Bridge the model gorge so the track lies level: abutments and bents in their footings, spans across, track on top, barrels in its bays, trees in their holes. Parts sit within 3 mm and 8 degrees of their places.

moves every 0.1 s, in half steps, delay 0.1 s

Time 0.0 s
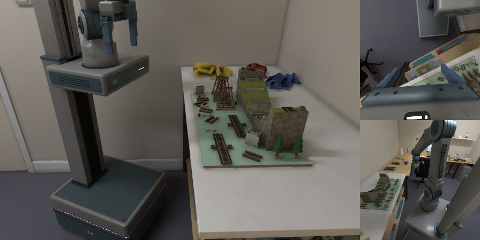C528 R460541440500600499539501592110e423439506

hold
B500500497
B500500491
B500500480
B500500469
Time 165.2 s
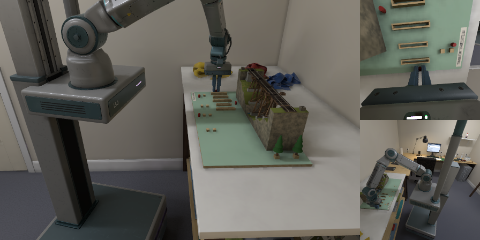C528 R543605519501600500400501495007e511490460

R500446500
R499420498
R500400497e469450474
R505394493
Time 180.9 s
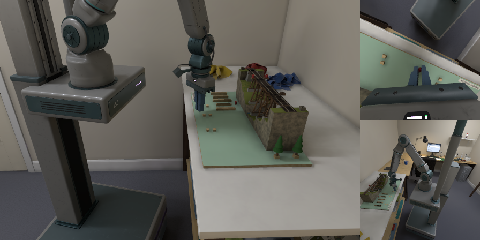C528 R521597458502600500446501584007e484462434

R551440477
R582440465
R606440453
R617442447
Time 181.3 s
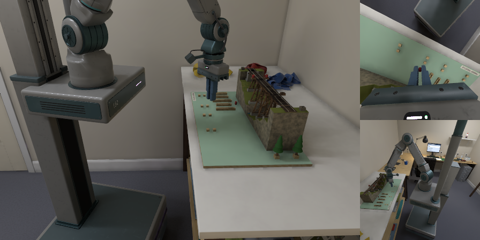C528 R536585451501600500446501584007e481462427

R618440446
R618442446
R614450447e536546478
R603464453e543550483
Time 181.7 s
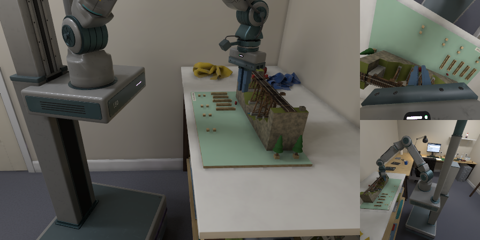C528 R560573440501600500446500584007e486469421

R576482467e536542491
R546496481
R521504491
hold
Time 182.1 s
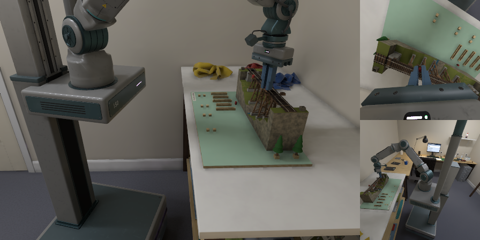C528 R571571435501600500446501584007e492476420

hold
hold
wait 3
R500504500
R500510500
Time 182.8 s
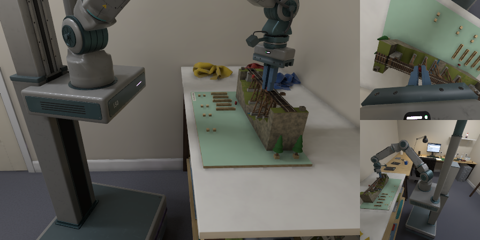C528 R571571435501600500446501584007e492476420

R500514500
R501512502
R500508500
R500504500
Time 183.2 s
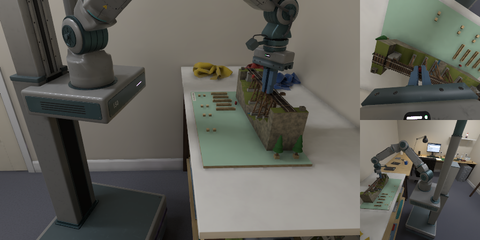C528 R571573435501600500446501584007e492477420

hold
hold
R500500500500500500514
R500500500500500500509
hold
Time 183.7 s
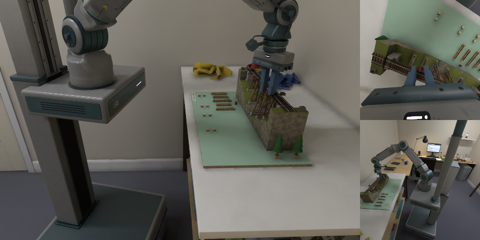C528 R571574435501600500446501584016e492477420

hold
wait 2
R500488500
R498476501
R498470510
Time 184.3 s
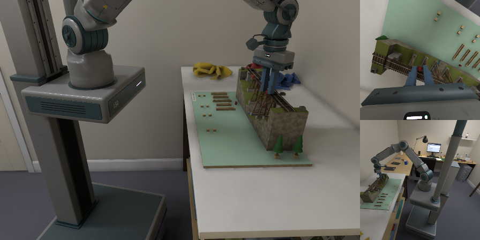C528 R571571435501600500446501584016e492476420

R493476523500504500500
R487486557503508497500
R479496589503514495506
R471500614504516492500
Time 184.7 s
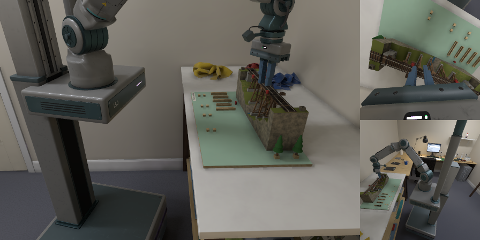C528 R569568446503600501451501587022e490471425

R467508622504518492500e492468550
R465530626505518491500e503480554
R467556624505520491500e516494561
R471578614504518492500
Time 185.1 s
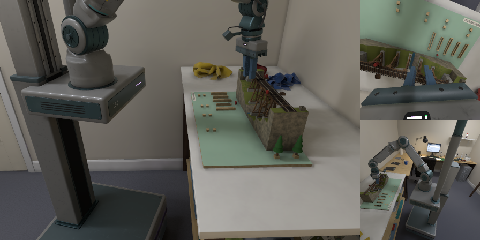C528 R562574471510599503463501593022e491467437

R476590594502514493500
R484596559502508496500
R490592529503504497500
R496578508502502499500
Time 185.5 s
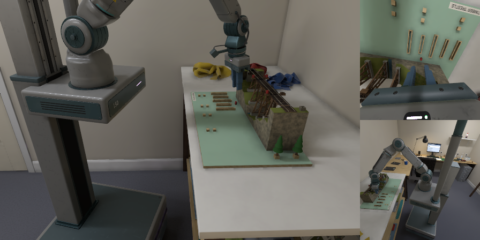C528 R558593485514599504470501595022e499473448

R500556500
R500530500
hold
R500502500
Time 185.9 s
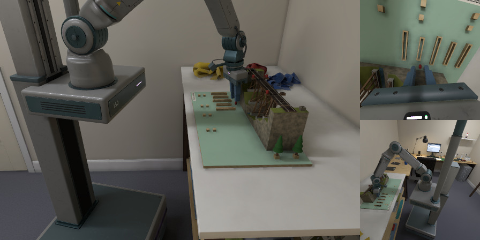C528 R558601485514599504470501595022e503477450

hold
R500500500
hold
hold
